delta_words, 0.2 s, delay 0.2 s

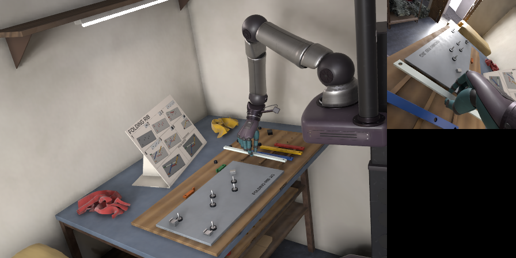R 101 841 1653, 0 100 0, -65 0 -76, 5, tips 15 32 124, 15 60 126, 6 44 72, -10 41 63, -21 40 57. Base. Camera 1661, -7 38 92, 98 18 0

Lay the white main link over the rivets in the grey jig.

R left 38 up 33 near 47 cw 17 close 4t500502499i500498499m500499500r500500500l500500500 B500500500
